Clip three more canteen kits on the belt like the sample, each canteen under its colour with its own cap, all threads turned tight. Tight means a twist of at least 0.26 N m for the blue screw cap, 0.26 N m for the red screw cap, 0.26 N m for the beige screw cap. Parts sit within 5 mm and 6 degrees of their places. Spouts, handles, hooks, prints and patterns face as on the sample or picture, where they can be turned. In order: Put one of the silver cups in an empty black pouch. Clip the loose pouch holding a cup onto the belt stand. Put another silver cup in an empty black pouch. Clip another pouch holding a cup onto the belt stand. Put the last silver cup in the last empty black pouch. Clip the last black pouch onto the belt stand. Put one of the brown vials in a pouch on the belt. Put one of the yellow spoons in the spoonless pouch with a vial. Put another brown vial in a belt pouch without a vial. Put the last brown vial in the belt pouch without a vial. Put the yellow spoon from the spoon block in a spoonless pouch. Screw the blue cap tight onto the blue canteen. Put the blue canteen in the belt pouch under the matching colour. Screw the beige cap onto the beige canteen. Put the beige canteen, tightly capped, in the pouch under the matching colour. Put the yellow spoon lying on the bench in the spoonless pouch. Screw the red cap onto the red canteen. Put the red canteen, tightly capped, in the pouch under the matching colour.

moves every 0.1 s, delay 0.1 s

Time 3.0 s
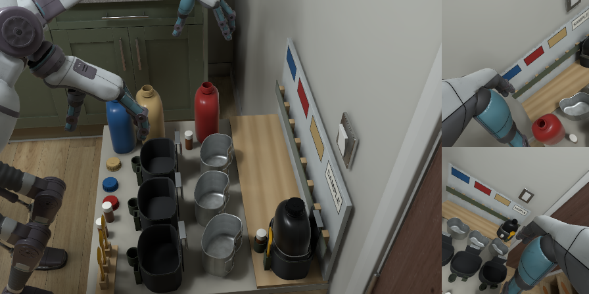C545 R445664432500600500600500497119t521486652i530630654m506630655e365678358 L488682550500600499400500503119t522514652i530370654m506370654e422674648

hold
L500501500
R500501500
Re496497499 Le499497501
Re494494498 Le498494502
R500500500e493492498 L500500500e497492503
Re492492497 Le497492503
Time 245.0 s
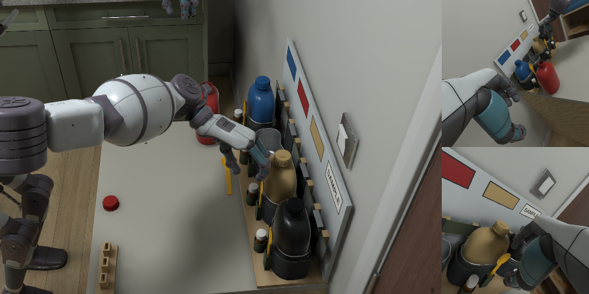C545 R520725461529594482581466453053t521521653i534595654m509595654e415640399 L466703615513599490421516559052t521478653i534406655m509405654e343670694

R500505499
R500506498500499500500
R500506499500499500500
R499506499500498500500
R499507499
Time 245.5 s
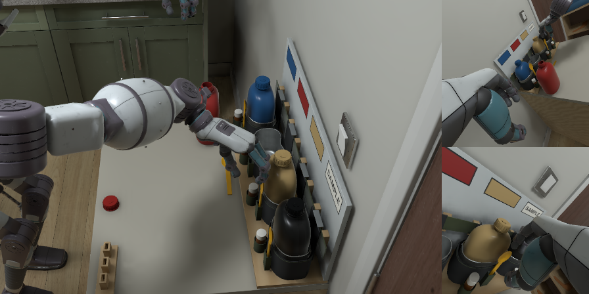C545 R520728460530594483582466454053t521521653i534595654m509595654e415641398 L466703615513599490421516559052t521478653i534406655m509405654e343670694

R499506499
R500506499500499500500
R500504500
R500504500
R500503500
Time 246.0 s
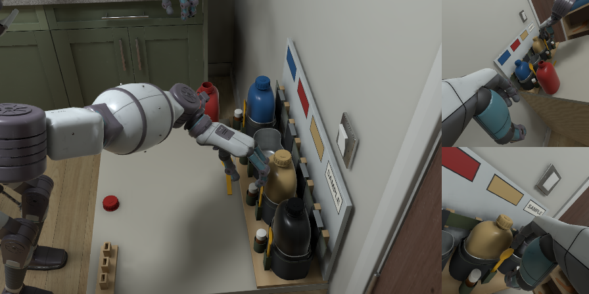C545 R520731460530594483583466456053t521521653i534595654m509595654e415643397 L466703615513599490421516559052t521478653i534406655m509405654e343670694

R500503500
R500500500
hold
Ri499499501
hold
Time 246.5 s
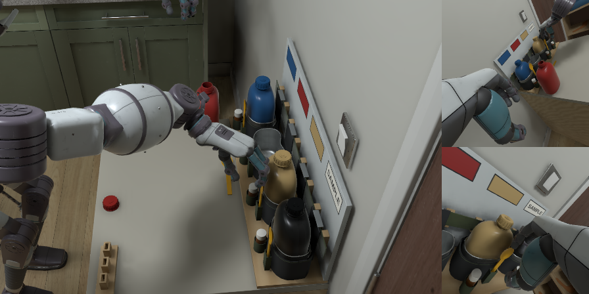C545 R520731460530594483583465456053t521521653i534595654m509595654e415643397 L466703615513599490421516559052t521478653i534406655m509405654e343670694

Ri500498500
hold
hold
R498501499
R495500499
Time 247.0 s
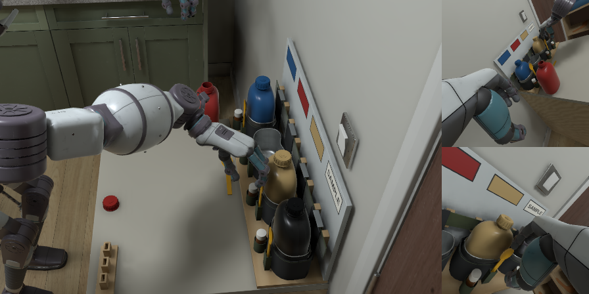C545 R520731460530594483583465456052t521521653i534594655m509595654e415643397 L466703615513599490421516559052t521478653i534406655m509405654e343670694

R493496499
R493490500
R493485500i500501500
R493483500
R495488499
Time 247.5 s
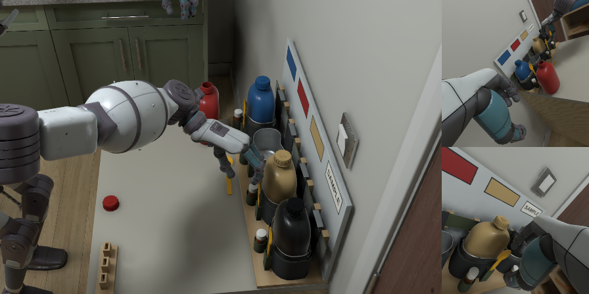C545 R516727460530594483583465456053t521521653i534594655m509595654e413642395 L466703615513599490421516559052t521478653i534406655m509405654e343670694

hold
hold
hold
hold
R495500503501497501500
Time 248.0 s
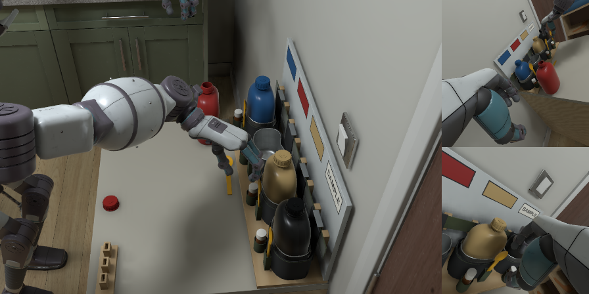C545 R515725459530594483583466456053t521521653i534594655m509595654e411640394 L466703615513599490421516559052t521478653i534406655m509405654e343670694

R490499506502494502500
R484498510503490504500
R480498512503487505500
R478498514503486506500
R479499513503487506500e485495488
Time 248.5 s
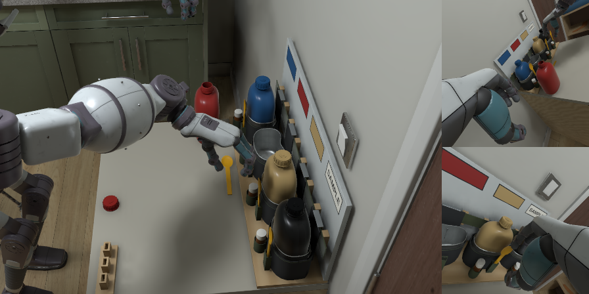C545 R508724464527596490590472468053t521521653i534594655m509595654e407640389 L466703615513599490421516559052t521478653i534406655m509405654e343670694

R484499511502490505500
R489499508502492504500
R495499504
R498500501
hold
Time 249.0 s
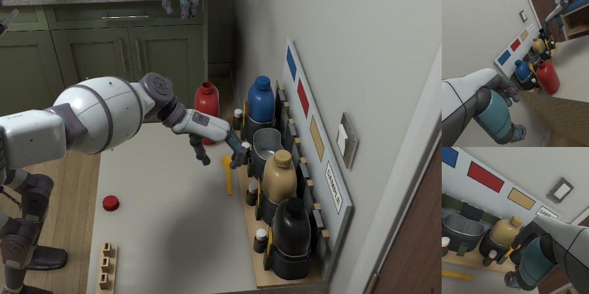C545 R502724468521598496596478480053t521521653i534594655m509595654e402638385 L466703615513599490421516559052t521478653i534406655m509405654e343670694

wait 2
Rt500499500i499502500m500499500
Rt500492501i497510502m499489496
Rt500480502i494522502m498470475
Rt501474500i494529499m499463451
Rt501475497i493521497m500476454
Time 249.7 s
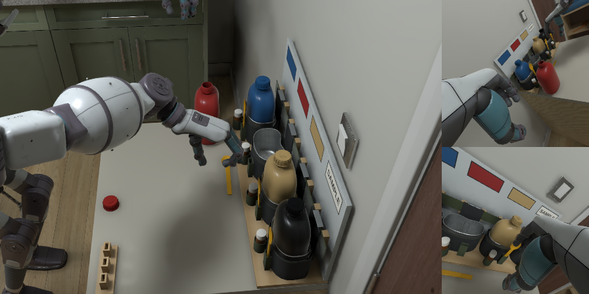C545 R502724468521598496596478480064t521507655i529613657m507570637e402638385 L466703615513599490421516559052t521478653i534406655m509405654e343670694

Rt500484497i493511497m501492469
Rm501498489
Ri498502499m501500493
hold
R500503503500499501500t500503501i500497501
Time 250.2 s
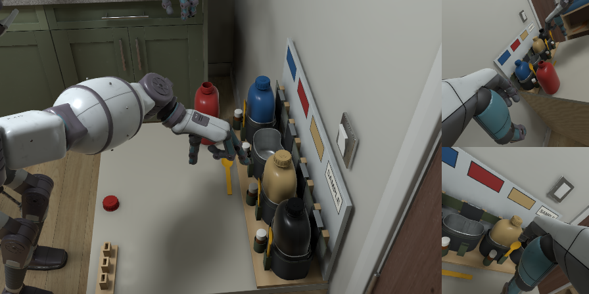C545 R502724468521598496596478480084t521486652i522628653m509554594e402638385 L466703615513599490421516559052t521478653i534406655m509405654e343670694

R499508508500498502500t500507501i500493501
R498512514500498502500t500510501i500491501
R498514516500498502500t500510500i500490500
R499514517501497502500t500510500i500491500
R499513516501497502500t500510500i500490500
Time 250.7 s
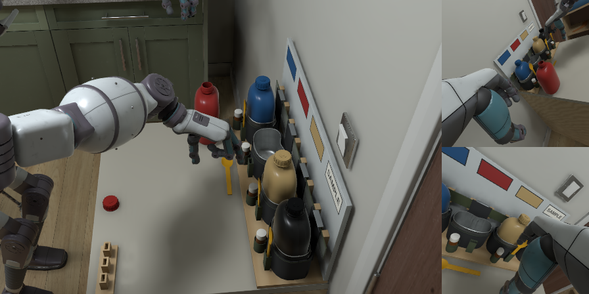C545 R501729473518598497597481483066t521498653i522615655m509555593e405639387 L466703615513599490421516559052t521478653i534406655m509405654e343670694

R498514516501497502500t500511500i500490499
R498513516500497502500t500509499i500490493e510502509
R498514516500497502500t500510493i501490488e511501511
R498514516500497502500t502511485i502491485
R498515516501497503500t503510483i503492488
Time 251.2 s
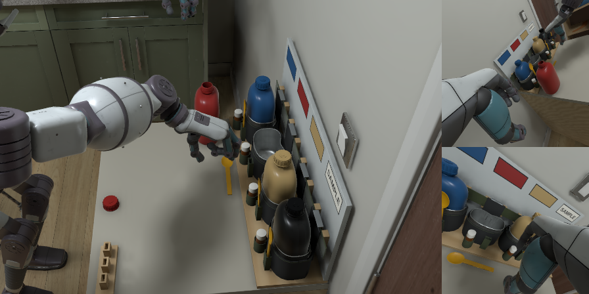C545 R500736481515599498598485488040t522516649i523597645m509555593e410641392 L466703615513599490421516559052t521478653i534406655m509405654e343670694

R498514517501497503500t502506487i502491493
R498513516501497502500t500506494i501491497
R498514516500497502500t500508498i501494499
R498514516500497502500t500503501i500499500
R498513517500497502500t501505498i501493497m500500497
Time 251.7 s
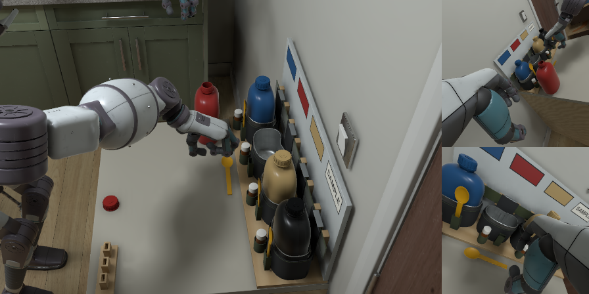C545 R498743490511599499599489493021t524529633i526584635m509555593e415644397 L466703615513599490421516559052t521478653i534406655m509405654e343669694

R498514516501497502500t500497499i500499500m499500500
R498514517501497502500t500499500m500500501e510503512
R498514516500497503500t499503501e510504512
R498513517500497502500t500504501e510505512
R498514516500497502500t500502499i500497499e510507512
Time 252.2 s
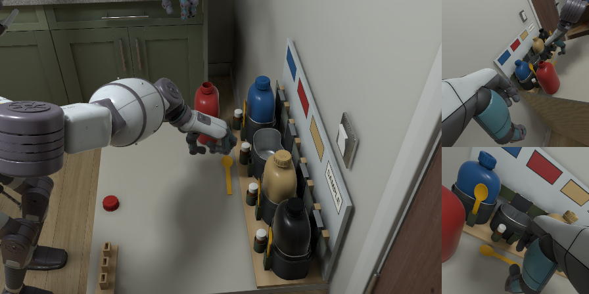C545 R497750498506600500600494498018t524531633i526583635m509555593e420646403 L466703615513599490421516559052t521478653i534406655m509405654e343670694

R499513516500497502500t501509497i502490497m500500497e510505513
R498514516500497503500t500501499i500499500m500499500e510507513
R498514517500497502500t499499501i499504502m500500501e510508513
R499515516500498502500i499506502e509506512
R502515515501498502500t500499501
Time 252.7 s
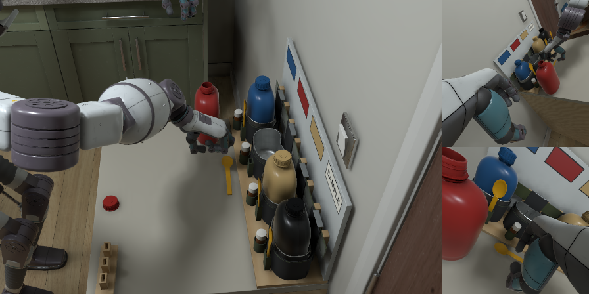C545 R495757506503600500600497503014t524534633i526582635m509554593e425650409 L466703615513599490421516559052t521478653i534406655m509405654e343670694

R504517511500498502500
R507514509
R509513505500499500500
R510513503
R512511501
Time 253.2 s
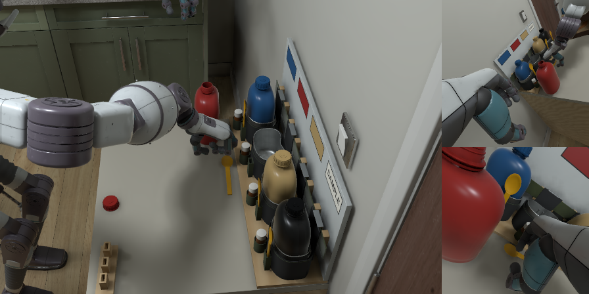C545 R498764511500600500600500506015t524534633i526583635m509555593e429654415 L466703615513599490421516559052t521478653i534406655m509405654e343670694

R511511501
R508509501
R504505501
hold
hold
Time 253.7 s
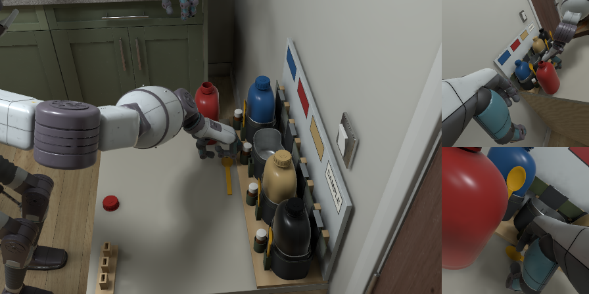C545 R502768512501600500600499506015t524534633i526582635m509555593e431658418 L466703615513599490421516559052t521478653i534406655m509405654e343670694

hold
R501501499i500502500
R501503499
R501505499i499502500
R501507499500500501500
R501507498
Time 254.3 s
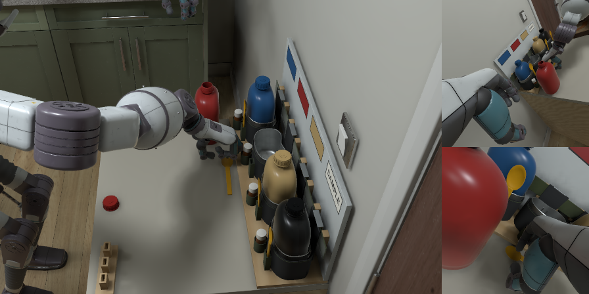C545 R502769512501600500600499506015t524534633i526583635m509555593e431658418 L466703615513599490421516559052t521478653i534406655m509405654e343670694

R500507498
R500500499
hold
hold
hold
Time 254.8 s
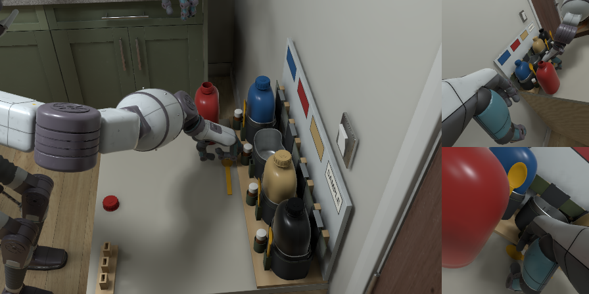C545 R502770511501600500600499506015t524534633i525584635m509555593e431659418 L466703615513599490421516559052t521478653i534406655m509405654e343670694

hold
hold
hold
R498500499
R493500498i500500501
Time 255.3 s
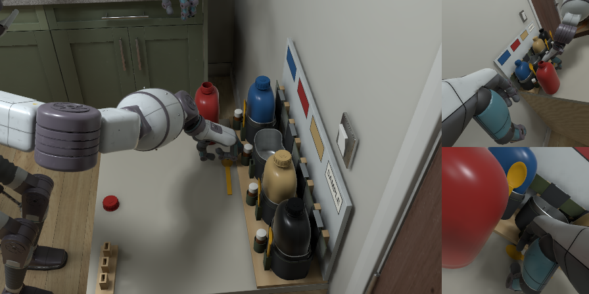C545 R502770511501600500600499506016t524534633i525584635m509555593e431659418 L466703615513599490421516559052t521478653i534406655m509405654e343670694

R488501497i500499500
R486501497
R485502497
R486502497
R486502497
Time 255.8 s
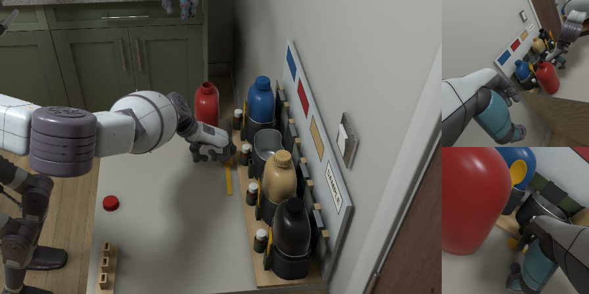C545 R496770510500600500600499506015t524533633i526583635m509555593e429659415 L466703615513599490421516559052t521478653i534406655m509405654e343670694

R487501497
R488501497
hold
hold
hold
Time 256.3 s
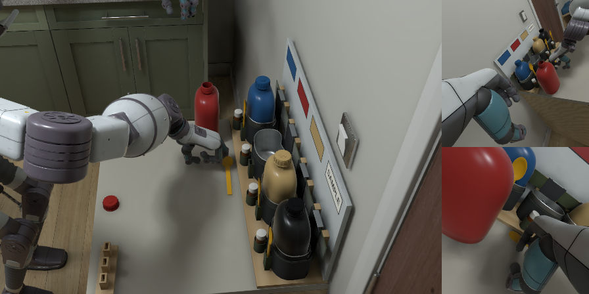C545 R491771508500600500600499506015t524533633i526583635m509555593e428660412 L466703615513599490421516559052t521478653i534406655m509405654e343670694

R501493500500499500500
R502486499500498500500
R506486496501494500500
R508492493501491501500
R510496491501490501500
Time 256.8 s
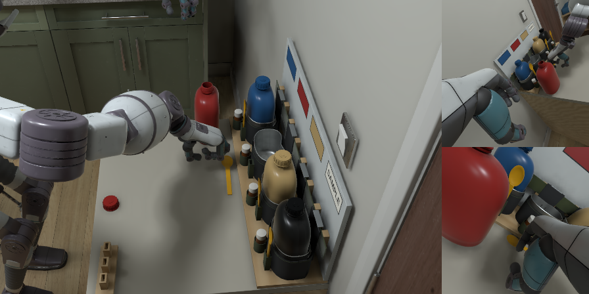C545 R493766508500600501599500511015t524533633i526583635m509555593e427657410 L466703615513599490421516559052t521478653i534406655m509405654e343670694

R511497492501490501500
R511497492501489500500
R511496492501489500500e494500491
R510496492501489500500e492505487
R510497492502490501500e494505490
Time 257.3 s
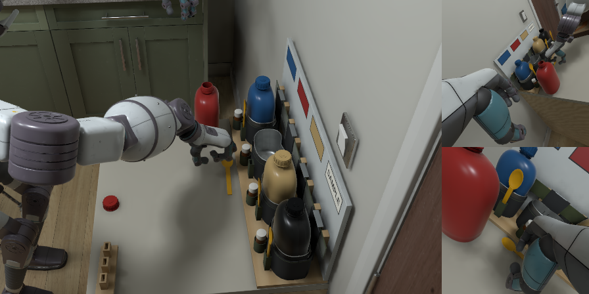C545 R498765504499600502596500530015t524533633i526583635m509555593e424655406 L466703615513599490421516559052t521478653i534406655m509405654e343670694

R509497493501491501500e496501494
R506500494501493501500e497503495
R505497498e497503495
hold
hold
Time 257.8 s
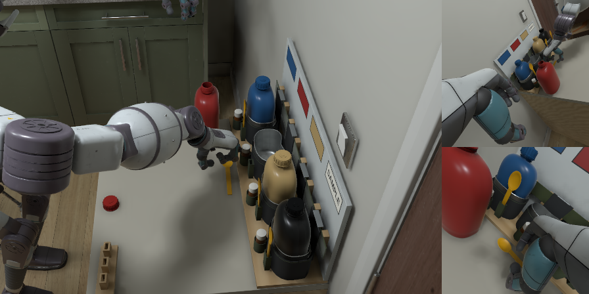C545 R501764501498600503591501541015t524533633i526583635m509555593e422657403 L466703615513599490421516559052t521478653i534406655m509405654e343670694

R500499500500500500500
hold
hold
R499502499500502500500
R499504498500504499500
R499505497499506499500
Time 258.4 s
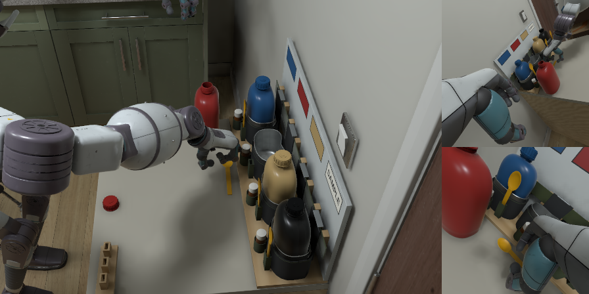C545 R501764501498600503592501540015t524533633i526583635m509555593e422657402 L466703615513599490421516559052t521478653i534406655m509405654e343670694

R499505496499507499500
R499505496499507499500
R499505496500506498500
R499504496500506498500
R499504496499506498500
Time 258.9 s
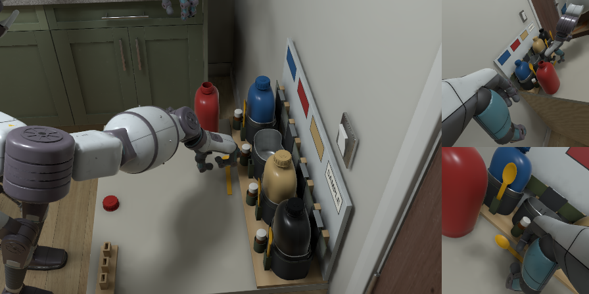C545 R501766499500600502595499530015t524533633i526583635m509555593e421661401 L466703615513599490421516559052t521478653i534406655m509405654e343670694

R499505497499507499500
R500505497499507499500
R500506497499506499500
R501507497499506499500
R503510498
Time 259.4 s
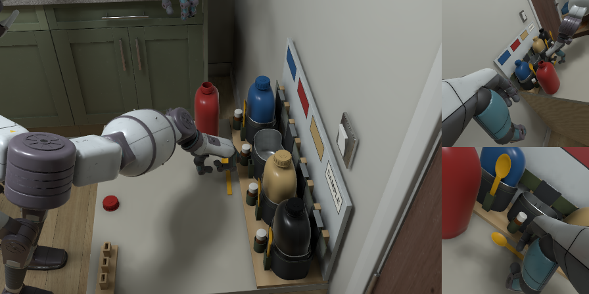C545 R501768498503600501598497519015t524533633i526583635m509555593e421664401 L466703615513599490421516559052t521478653i534406655m509405654e343670694

R506510499500502499500
R505507500
hold
hold
hold
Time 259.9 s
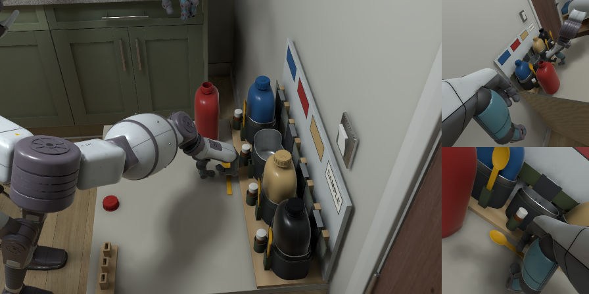C545 R503772497504600501599496515015t524533633i526583635m509555593e422667402 L466703615513599490421516559052t521478653i534406655m509405654e343670694

hold
hold
R500502499
R500504499
R500505499
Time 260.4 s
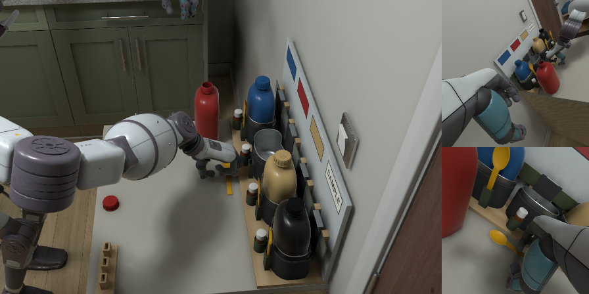C545 R503773497504600501599496515015t524533633i526583635m509555593e422667402 L466703615513599490421516559052t521478653i534406655m509405654e343670694

R500505500500501500500
R500504500
R500500500500500500500
hold
Ri500501501
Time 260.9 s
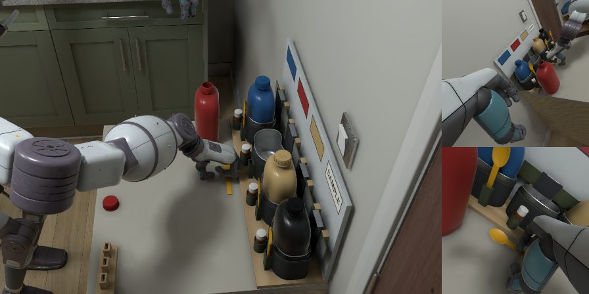C545 R503773497504600501599496515015t524533633i526583635m509555593e422669402 L466703615513599490421516559052t521478653i534406655m509405654e343670694

hold
hold
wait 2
R497501500
R491501500
R486501499
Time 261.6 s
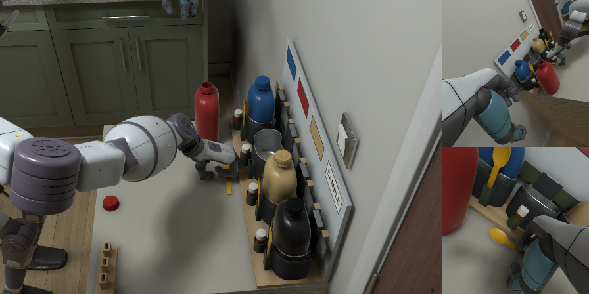C545 R502773497504600501599496515015t524534633i526583635m509555593e422669402 L466703615513599490421516559052t521478653i534406655m509405654e343670694

R485501498
R485500499
R486501499500500501500
R486501499
R486502498
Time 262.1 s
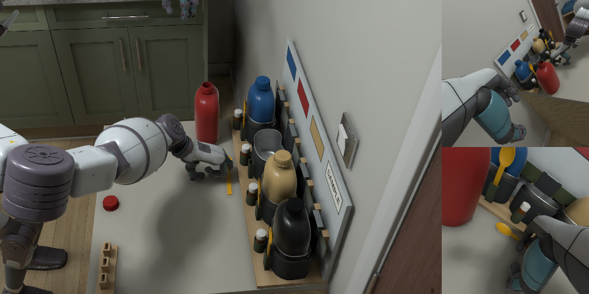C545 R494774496503600501599497515015t524534633i526584635m509555593e420669398 L466703615513599490421516559052t521478653i534406655m509405654e343670694

R489501499
hold
hold
R500500501
hold
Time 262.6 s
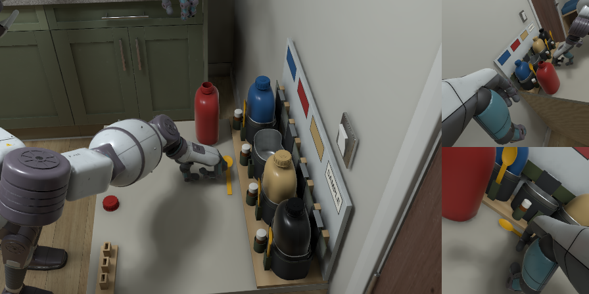C545 R491774495503600501599497515015t524534633i526584635m509555593e418670396 L466703615513599490421516559052t521478653i534406655m509405654e343670694

R500499501
R501493501
R504489503500502501500
R509489509501504502500
R513493513502505503500
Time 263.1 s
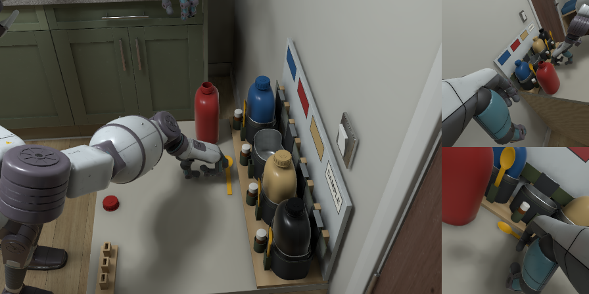C545 R492771496502600501599498513015t524533633i526584635m509555593e419668397 L466703615513599490421516559052t521478653i534406655m509405654e343670694

R514496514502505503500
R512497511501504502500
R507498506501502501500
hold
hold
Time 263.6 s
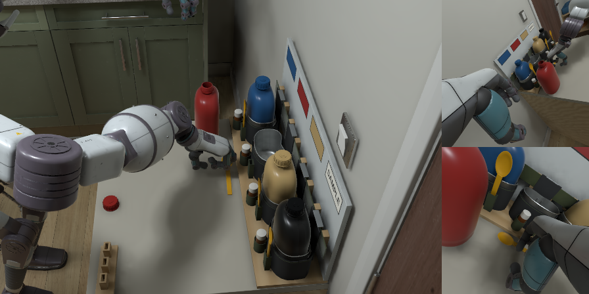C545 R497770502499600503600501507015t524534633i526584635m509555593e423668403 L466703615513599490421516559052t521478653i534406655m509405654e343670694

hold
R501501500
R506502500499501499500
R513503500498503499500e507499510
R517503499498504499500e508499512
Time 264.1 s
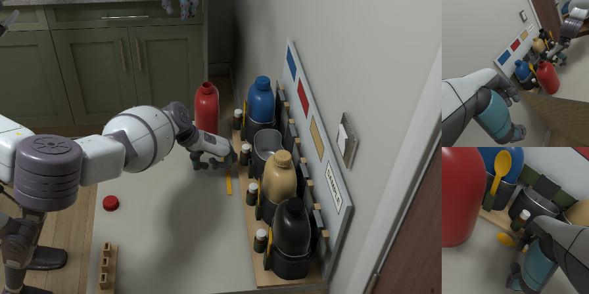C545 R498770502499600503600500506015t524533633i526584635m509555593e423668403 L466703615513599490421516559052t521478653i534406655m509405654e343670694

R518503499498504498500
R515504500
R510506500499502499500
R505504499
hold
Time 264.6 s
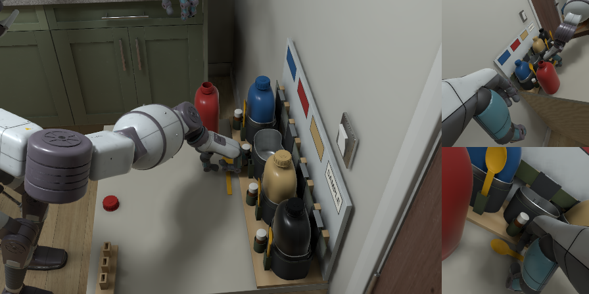C545 R505772502501600500600499501015t524533633i526584635m509555593e426669408 L466703615513599490421516559052t521478653i534406655m509405654e343670694

R500501500
hold
hold
R500501501
R500502501500500499500
R500503501
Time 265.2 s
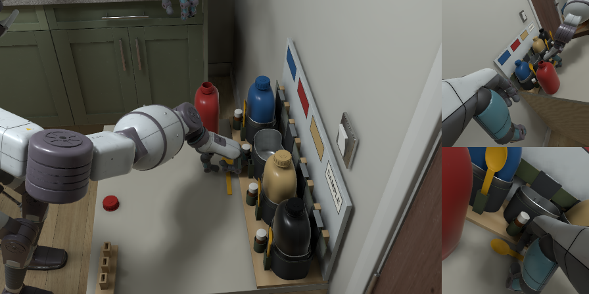C545 R506773502501600500600499501015t524533633i526584635m509555593e427669409 L466703615513599490421516559052t521478653i534406655m509405654e343670694

R499504501
R500504501
R500500500
hold
Ri500499500
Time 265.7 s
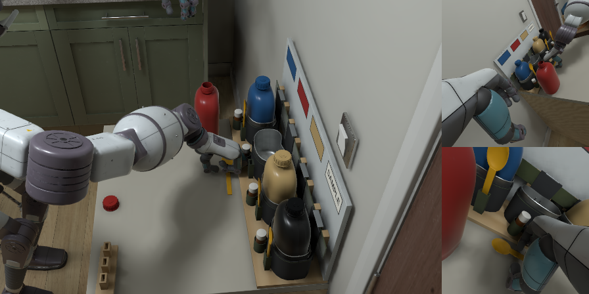C545 R505773502503600500600497501015t524533633i526584635m509555593e427671409 L466703615513599490421516559052t521478653i534406655m509405654e343670694

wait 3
R499501500
hold
R499502500
R498502500
R497503500
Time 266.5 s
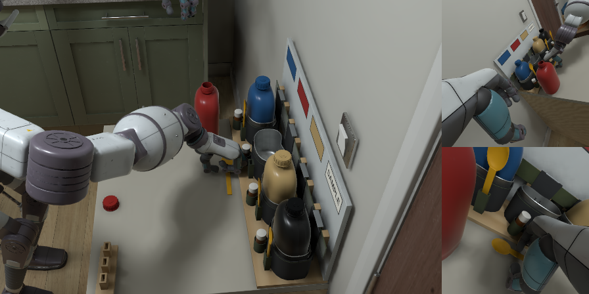C545 R505773502502600500600498501015t524533633i526583635m509555593e427670409 L466703615513599490421516559052t521478653i534406655m509405654e343670694

R495503500
R493503499500499501500
R490503499500498501500i500499500
R490502499500497502500
R490500499500497502500
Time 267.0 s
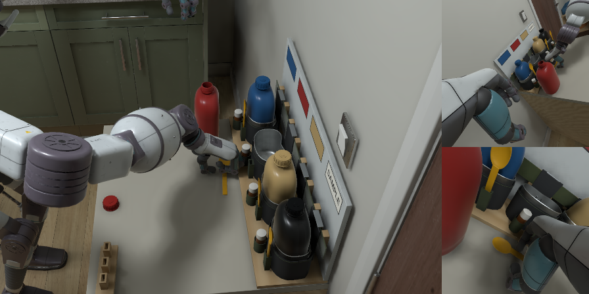C545 R503774502502600500600498502015t524533633i526583635m509555593e426671407 L466703615513599490421516559052t521478653i534406655m509405654e343670694

R490499499500497501500
R489500499500497501500
R490500499500497501500
R492500499500498501500
R494500500
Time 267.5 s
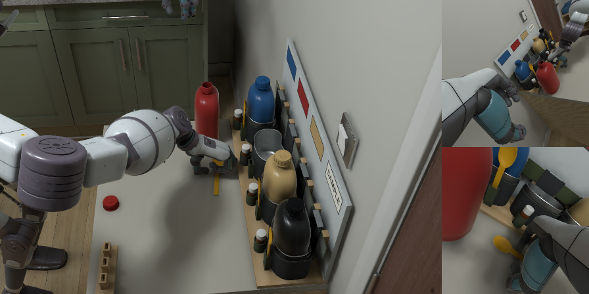C545 R497774501500600500600500507015t524533633i526583635m509555593e424670404 L466703615513599490421516559052t521478653i534406655m509405654e343670694

hold
hold
hold
R503500501500501500500
R505500502500503500500
R506499504500505500500
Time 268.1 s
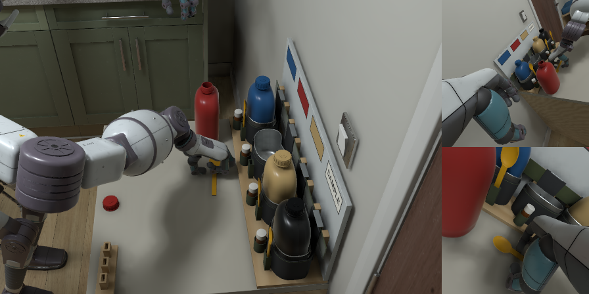C545 R496774501500600500600500508015t524533633i526583635m509555593e424670404 L466703615513599490421516559052t521478653i534406655m509405654e343670694

R505499504500504500500
R503499503500503499500
hold
R500500500
hold
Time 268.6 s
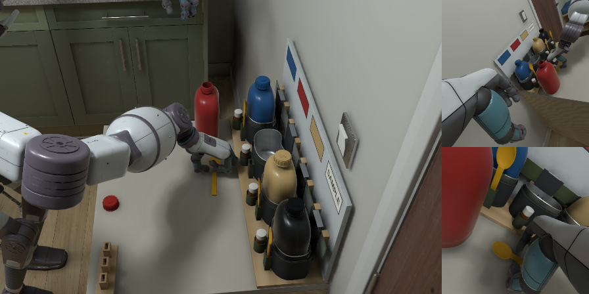C545 R498774503501600500600499502015t524533633i526583635m509555593e425671406 L466703615513599490421516559052t521478653i534406655m509405654e343670694

hold
R500502500
R500504500
R500506500
R500506500
R500500500
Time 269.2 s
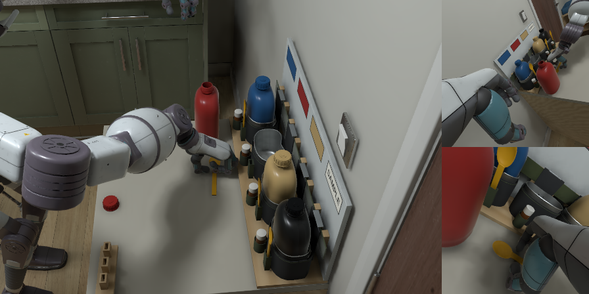C545 R498775502501600500600499502015t524533633i526583635m509555593e425671406 L466703615513599490421516559052t521478653i534406655m509405654e343670694

Ri500501501
hold
hold
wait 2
Rt500501500i500499500
Rt500505500i500495500
